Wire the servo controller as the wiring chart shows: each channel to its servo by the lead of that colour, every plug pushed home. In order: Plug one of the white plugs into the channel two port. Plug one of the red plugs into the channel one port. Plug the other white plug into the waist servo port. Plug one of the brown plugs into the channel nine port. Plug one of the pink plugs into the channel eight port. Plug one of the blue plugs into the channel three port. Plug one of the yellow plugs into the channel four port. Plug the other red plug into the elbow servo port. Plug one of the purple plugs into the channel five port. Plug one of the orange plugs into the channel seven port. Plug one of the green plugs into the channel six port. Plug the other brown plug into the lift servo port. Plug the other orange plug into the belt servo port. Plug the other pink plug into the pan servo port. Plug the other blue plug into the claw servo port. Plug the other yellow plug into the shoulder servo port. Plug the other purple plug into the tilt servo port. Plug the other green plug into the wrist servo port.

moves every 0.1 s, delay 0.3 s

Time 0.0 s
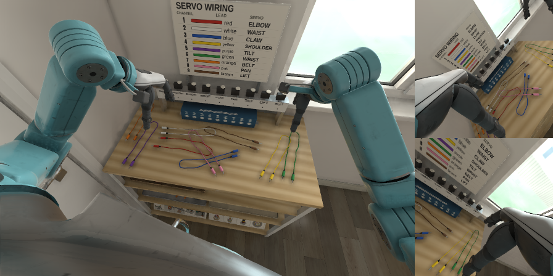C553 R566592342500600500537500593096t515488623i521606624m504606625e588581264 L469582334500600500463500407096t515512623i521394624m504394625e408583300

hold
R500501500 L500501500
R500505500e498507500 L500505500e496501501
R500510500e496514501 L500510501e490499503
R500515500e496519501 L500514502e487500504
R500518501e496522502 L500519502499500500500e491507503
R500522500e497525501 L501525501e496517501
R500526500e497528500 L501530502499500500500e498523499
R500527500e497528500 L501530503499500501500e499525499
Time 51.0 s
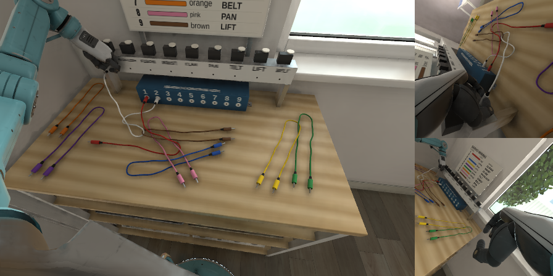C553 R603550277488595529475469592009t518529607i518564608m506543574e624572205 L416586388490593535403482519000t520464606i519443608m507455563e406553313

R494504507499501499500 L499500503t500485491i504516490
R487509513499502498500 L500500501500500500500t500495497i501506497
R478514522498504497500 L500500500t500501500i500500499
R470519529497506496500e501497522 L500499500t500502500i500499500
R465523533496508495500e498498535 L500494496t500502500i500498500
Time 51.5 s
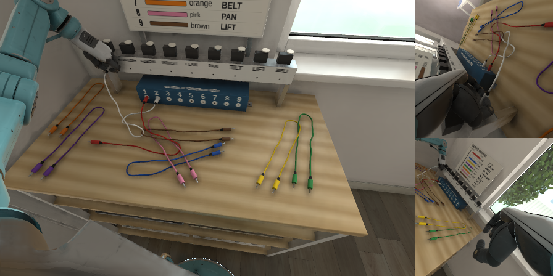C553 R600551280490595529476470592009t518529607i518564608m506543574e625571206 L416586387490593536403482519000t521464606i518443608m507455563e406553312

R462525535495509495500e493501546 L501488489500499500500t500502500i500498500
R462525536495509494500e486503554 L504481476500497500500t499506501i499493499m500500502
R461525536495509494500e482499555 L508478463500495500500t498504501i499494500m500501506
R461525536494509494500e479496553 L512481453501493500500t498503500m500502507
R462525535494510494500e472498552 L517483447501491500500i500499500m500501507
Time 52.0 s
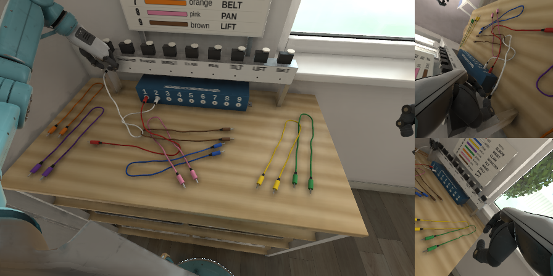C553 R583563296503598521487480597009t518529607i518564608m506543574e622571225 L417580382489593536403482516005t520467606i518439608m507455563e401555308

R462526536494509494500e465502550 L524482449500490501500t499501500m499500506
R461526536494509495500e461503547 L531480457500489501500
R462527537494509495500 L539476469500488500500
R462526536494509495500 L546472478500486500500m500500501
R462526536493508495500e457491535 L549469483501485501500
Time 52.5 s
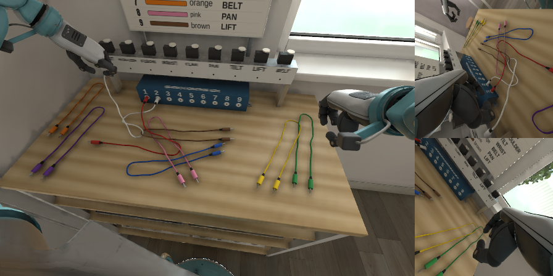C553 R563577315515599507502492600009t518529607i518564608m506543574e606570252 L427570358480591535402479499010t518471607i518435608m506457573e385556291

R462525535493507495500e461479533 L551467484501485501500e533491537
R465521533494507496500e465473529 L551467485501485501500e535480538
R470516528496506497500e467475524 L551468485501485501500e536469535
R479510520497504498500e473484516 L550468485501486501500e538461531
R487505513e482492508 L550467485500486501500e541455526
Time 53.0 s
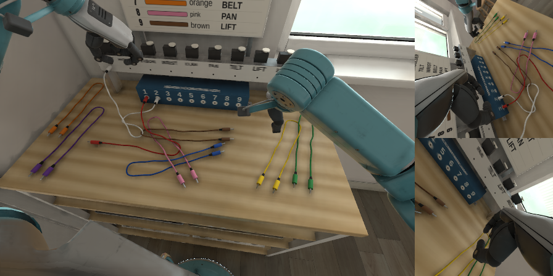C553 R543590332524597491516505599009t518529607i518564608m506543574e584563270 L453554347468590530407476473010t518471607i518435608m506457574e397550306

R494501506500501501500 L550468485500485502500e543449520
R498500502 L550470485501485502500e544447513
L545475484501487501500e539450505
Re500501500 L539481484500490501500e532456498
L527489488500493500500e520467495
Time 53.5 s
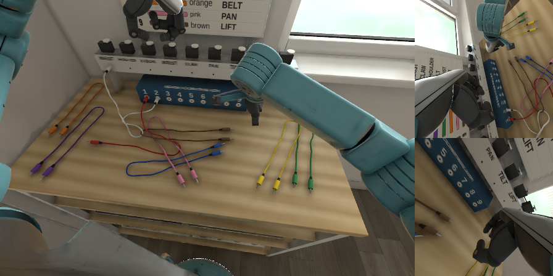C553 R537593338526596487521507598009t518529607i518564608m506543574e575558275 L479537339457588521419473449010t518471607i518435608m506457574e420526319

L516495492501496500500e510479495
L507499496e504492498
R500500500 Le501497499
hold
hold
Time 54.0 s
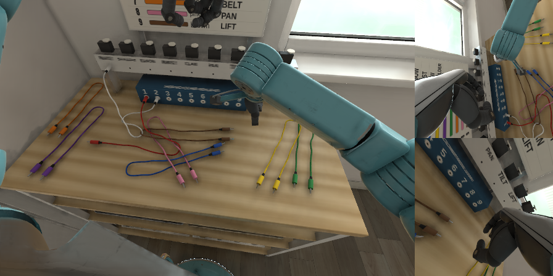C553 R537593338525596488521507598009t518529607i518564608m506543574e575558275 L492532334454587516426472439010t518471607i518435608m506457574e430510318

L500500500 B500499501
B501495510
B502488527
B505480543
B506474554
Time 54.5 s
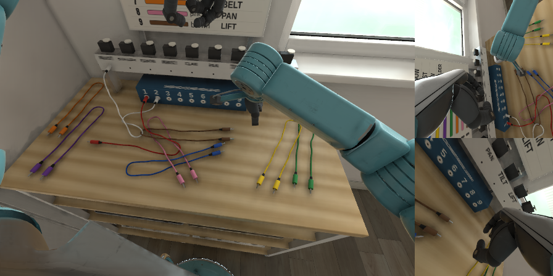C553 R537593338525596488521507598009t518529607i518564608m506543574e575558275 L492531334454587516426472439010t518471607i518435608m506457574e430510318

B507471559
B507473556
B505478546
B503486530
B502495512
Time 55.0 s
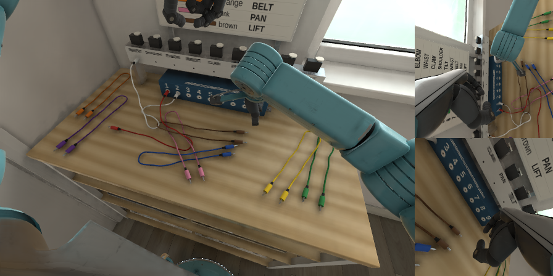C553 R537593338525596488521507598009t518529607i518564608m506543574e575558275 L492531334454587516426472439010t518471607i518435608m506457574e430510318

hold
hold
hold
hold
hold
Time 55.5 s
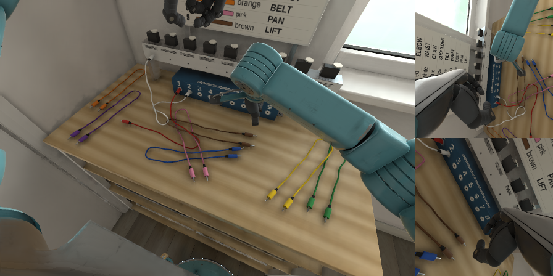C553 R537593338525596488521507598009t518529607i518564608m506543574e575558275 L492532334454587516426472439010t518471607i518435608m506457574e430510318

hold
R499506500
R499514499
R498523499499500500500
R497528499499499500500
R496529499e499508497
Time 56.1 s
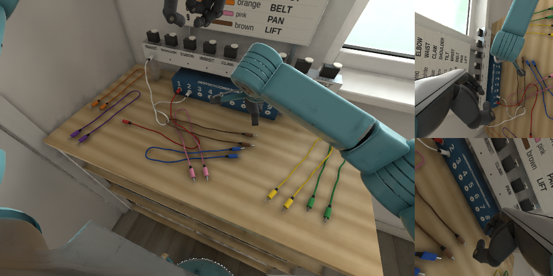C553 R536594338525596488521507598009t518529607i518564608m506543574e575560274 L492531334454587516426472439010t518471607i518435608m506457574e430510318

R497527499e501502499
R499522499e501502499
R500517499
R500511500499500500500
R500508500
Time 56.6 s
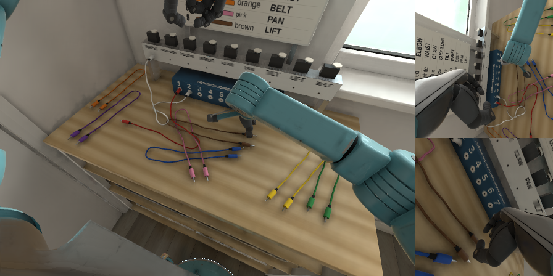C553 R535609338526596487520508598009t518529607i518564608m506543574e575564273 L492531334454587516426472439010t518471607i518435608m506457574e430510318

hold
R500501500
hold
hold
hold
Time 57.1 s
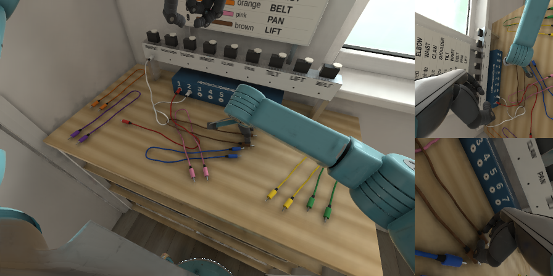C553 R535613337526596486520509598009t517529607i518564608m506543574e574565273 L492532334454587516426472439010t518471607i518435608m506457574e430510318

Rt500505500i500495500
R500501500
hold
Rt501503500i501495500
Ri501495500
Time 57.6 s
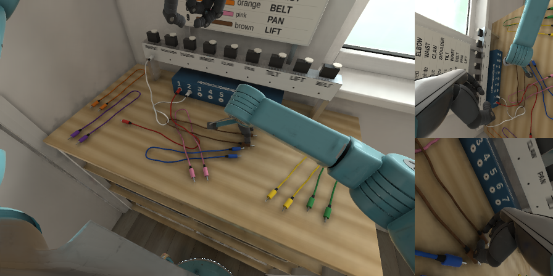C553 R535613338526596486520509598007t517531607i518562608m506543574e574565273 L492532334454587516426472439010t518471607i518435608m506457574e430510318

Rt501502500i501495500
Rt500500499i500499499
Rt501505496i501495496m500500498
Rt501510494i502491494m500500497
Rt501511494i502490494m500500497
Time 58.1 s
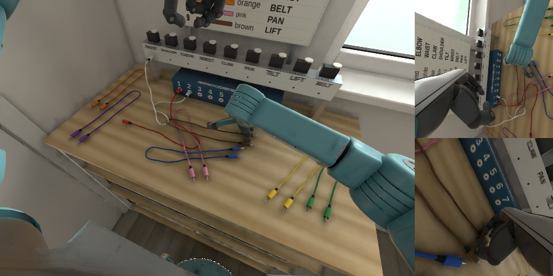C553 R535613338526596486520509598001t518534607i519557608m506543574e574565273 L492532334454587516426472439010t518471607i518435608m506457574e430510318

Rt501509496i501491496m500500497
Rt501510495m500500497
Rt500506497i500494497m500500497
Rt500507496i501493496m500500497
Rt500506497i501494497m500500497
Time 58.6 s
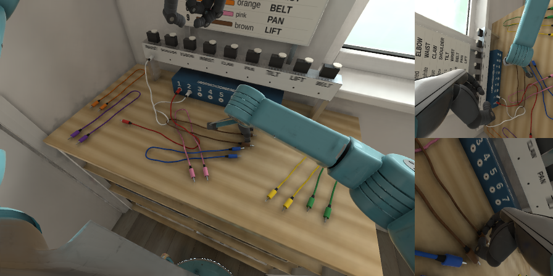C553 R535613338526596486520509598001t518534606i519557607m506543570e574565273 L492532334454587516426472439010t518471607i518435608m506457574e430510318

Ri501495498m500500497
R501498500m500500497
R501493500t500505497
R500485500m500501498
R499479500
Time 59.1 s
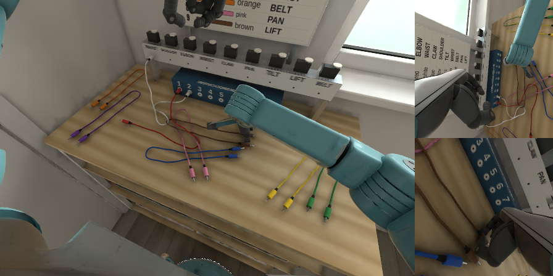C553 R535613337526596486520509598001t518534606i519557608m506543565e574565273 L492532334454587516426472439010t518471607i518435608m506457574e430510318

R500479500
R500483500
R500489500
R500495500
hold
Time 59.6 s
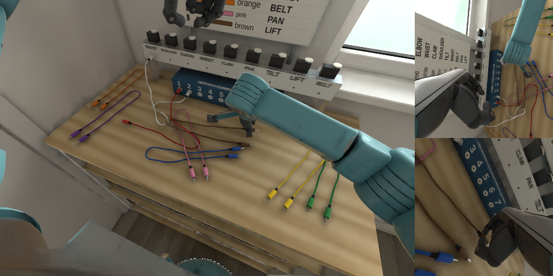C553 R535605337526596486520509598001t517534606i519557608m506544563e575561274 L492532334454587516426472439010t518471607i518435608m506457574e430510318

hold
hold
R500499499501495501500
R501497498501489501500
R503494495501481502500
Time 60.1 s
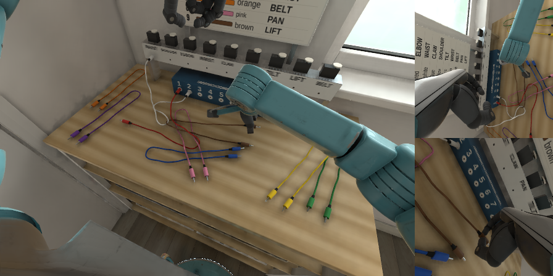C553 R535602337526596486520509598001t517534606i519557608m506544563e575561274 L492532334454587516426472439010t518471607i518435608m506457574e430510318

R504491493502474503500
R505489492502469503500i501493496e536496486
R505489492501467503500t501507497i501492496e535494485
R506491494500466504500t501508496i502491495
R507494497500466504500t501510495i502490494
